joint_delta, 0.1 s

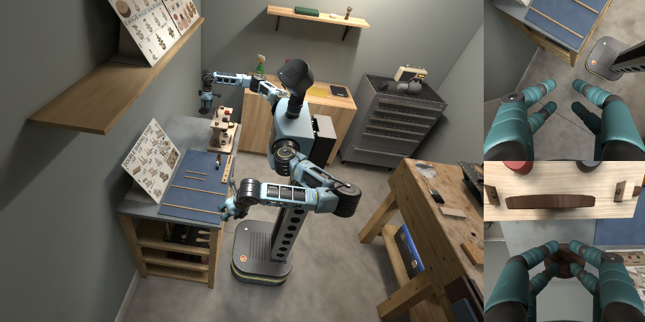R joints 78 64 -73 79 -97 95 106, 518 -425 262, 0 0 -100, 4 100 0, 12, tips 18 -14 131, 19 14 131, -19 14 131, -19 -14 131. L joints 74 135 -69 133 -59 75 -155, 263 419 341, 24 -26 -93, -87 -48 -9, 21, tips 19 18 131, 19 -19 131, -19 -19 131, -19 18 131. Torso joints 815. Base. Camera 249 1009 1155, 0 -74 -67, -99 -9 11

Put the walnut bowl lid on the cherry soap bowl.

R500500500500500500500501t500500500i500500500m500490497r500509497 L500499500499500501500501t500500500i500500500m500500500r500500500 B500492500
